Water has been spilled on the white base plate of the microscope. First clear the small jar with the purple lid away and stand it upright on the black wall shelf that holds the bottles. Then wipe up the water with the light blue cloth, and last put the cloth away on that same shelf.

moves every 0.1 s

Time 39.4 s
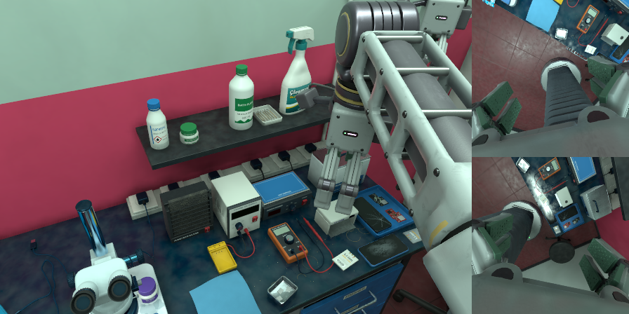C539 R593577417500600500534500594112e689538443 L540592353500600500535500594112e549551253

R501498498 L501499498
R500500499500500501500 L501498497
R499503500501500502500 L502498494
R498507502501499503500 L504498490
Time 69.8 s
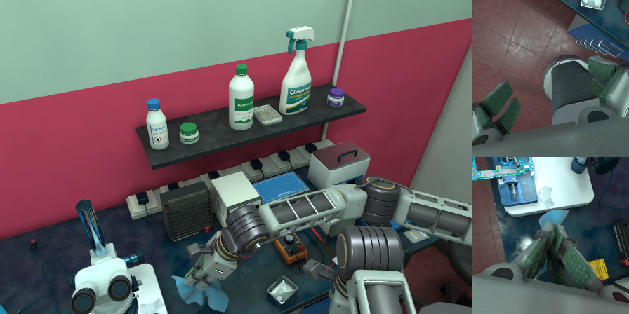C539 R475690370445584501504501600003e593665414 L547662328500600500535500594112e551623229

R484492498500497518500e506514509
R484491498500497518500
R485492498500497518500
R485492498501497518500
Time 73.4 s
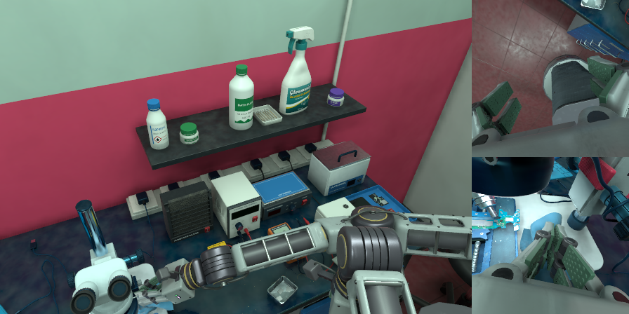C539 R441705368414551496495500600003e588675397 L547662328500600500535500594112e551623229

R516499507
R516500506
R515500506
R514500503
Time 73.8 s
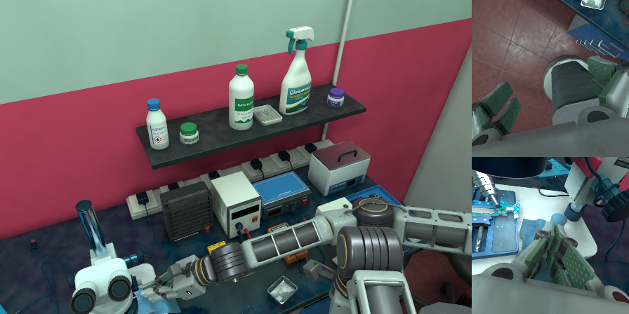C539 R448705371414551496495500600003e592678407 L547662328500600500535500594112e551623229

R512499499
R510500494
R508500489
R505500488
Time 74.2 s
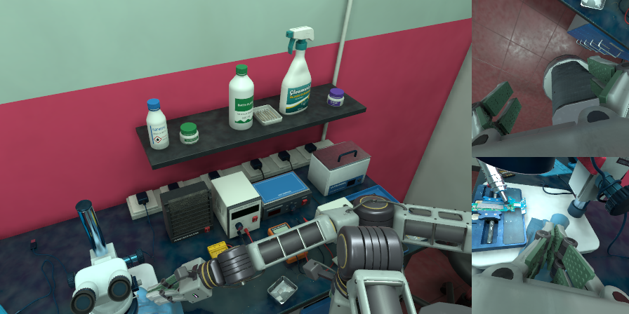C539 R451705369414551496495500600003e593679410 L547662328500600500535500594112e551623229

R501500490
R495500493
R490500495
R487500495
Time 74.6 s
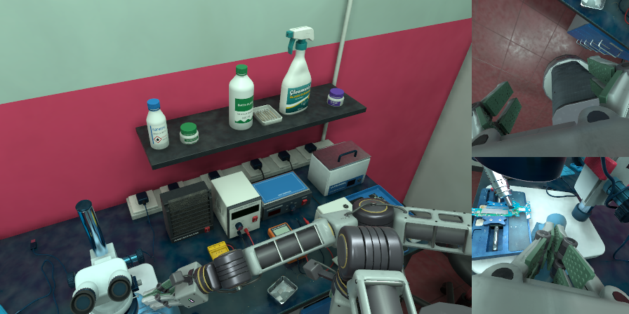C539 R448705366414552496495500600003e592678406 L548662328500600500535500594112e551623229

R487500495
R487499495
R487499495
R489499497
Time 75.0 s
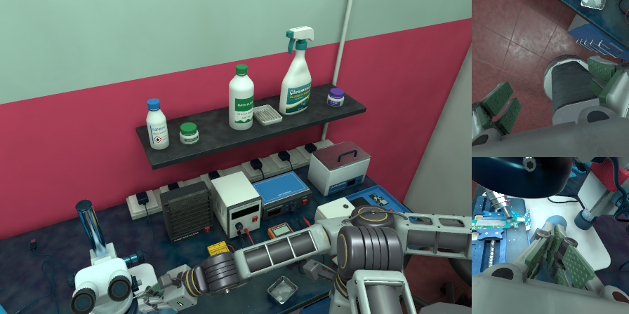C539 R442705364415552496495500600003e588676397 L547662328500600500535500594112e551623229

R491499501
R497499505
R504499507
R509499508
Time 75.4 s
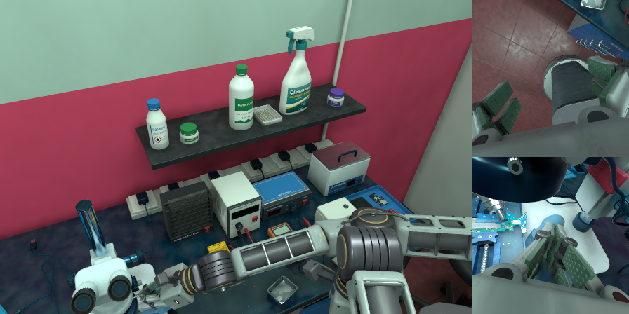C539 R441705365414552496495500600003e587675395 L547662328500600500535500594112e551623229

R513500508
R515500507
R515499506
R513500505
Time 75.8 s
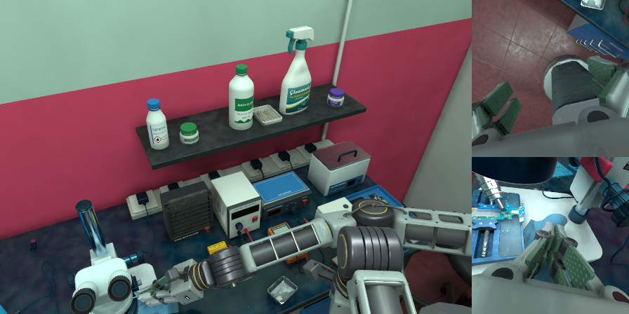C539 R447705368414551496495500600003e590677404 L547662328500600500535500594112e551623229

R509500503
R506500502
hold
hold
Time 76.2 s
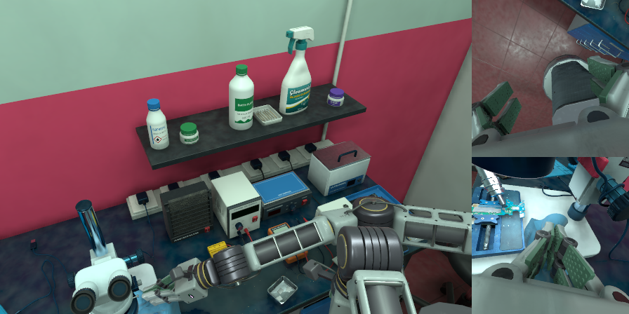C539 R448705369414551496495500600003e592678408 L547662328500600500535500594112e551623229

hold
hold
R503496501
R505492502
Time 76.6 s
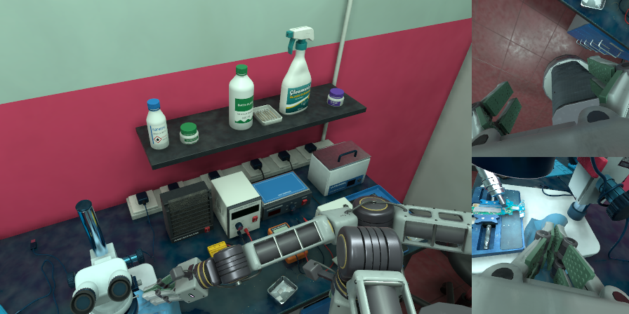C539 R449704369414552496495500600003e592677408 L547662328500600500535500594112e551623229

R507484503
R511476504
R516468505
R520463507
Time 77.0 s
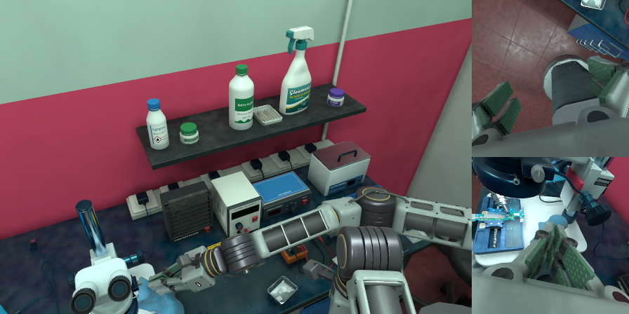C539 R453696371414551496495500600003e594674414 L547662328500600500535500594112e551623229

R524459508500501500500
R526456510500502500500
R526456514500505499500
R525456520499508499500e508486514
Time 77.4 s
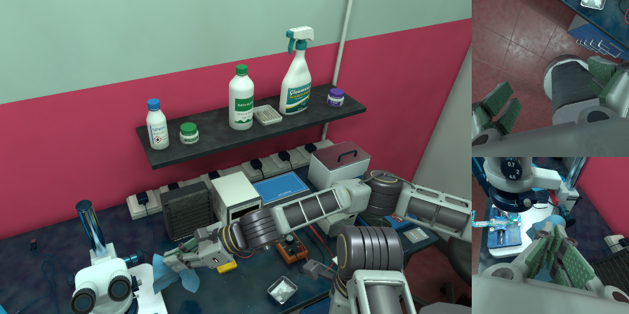C539 R465675377414552501501500600003e600667424 L547662328500600500535500594112e551623229

R523459525499512498500
R521460530500516498500
R520460532500518498500
R520461534499518498500
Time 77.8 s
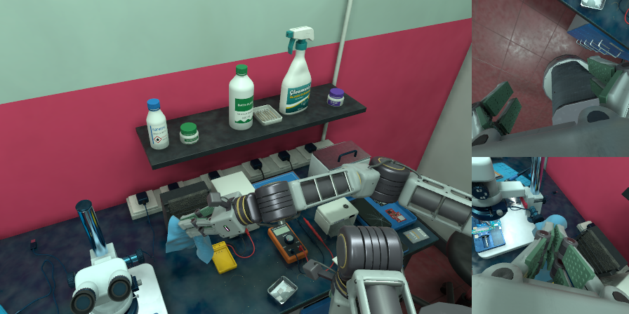C539 R474659390418554520524501597003e603660428 L547662329500600500535500594112e551623229

R521460533499518499500
R521460533500519498500
R521460534500519498500
R521460534500518498500
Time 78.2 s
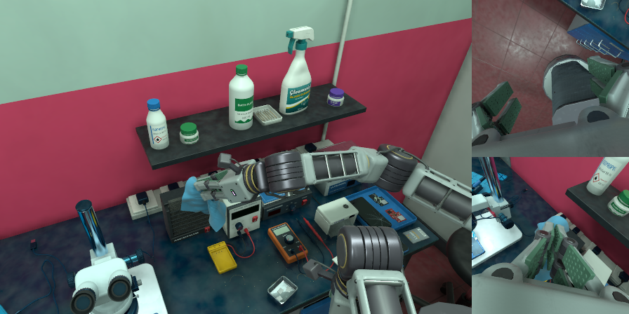C539 R483642405428556540549501587003e604650429 L547662329500600500535500594112e551623229

R520462536500518498500e498481493
R518464537500518499500
R515468540500518499500
R512471543500517499500
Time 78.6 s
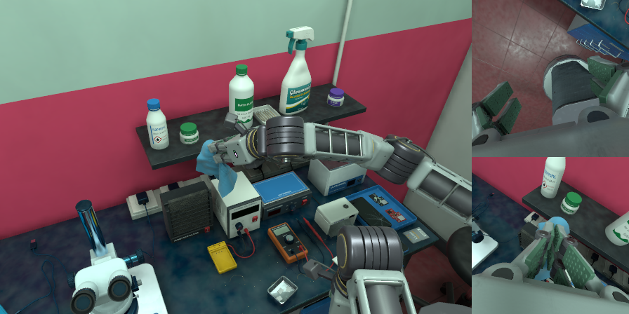C539 R490628422442558557570500571003e605641427 L547662329500600500535500594112e551623229

R510474545500515500500
R509476547500515500500
R507479543501513500500e498482489
R506482535501511500500e498483488
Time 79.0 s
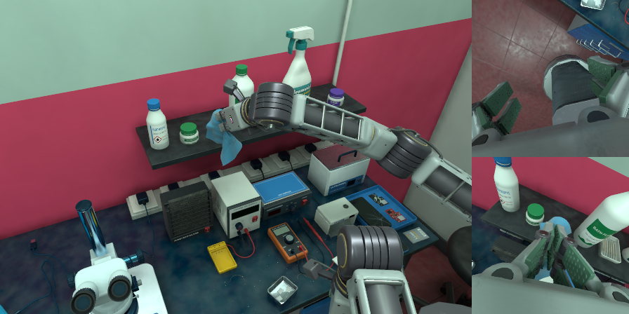C539 R493619441455558568583499555003e605633424 L547662329500600500535500594112e551623229

R505486524501508501500e497489490
R504491515501505501500
R502495507
hold
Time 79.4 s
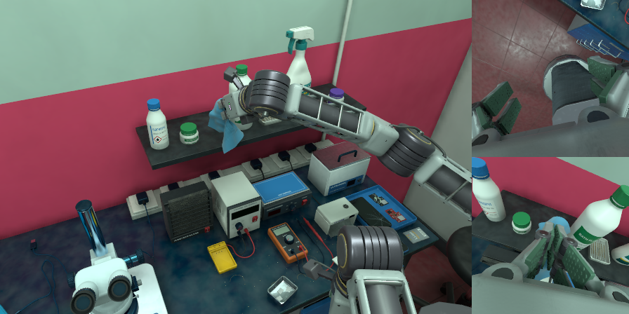C539 R493616448460558571587500550003e605630422 L547662329500600500535500594112e551623229

R501499499500500500500
hold
hold
hold
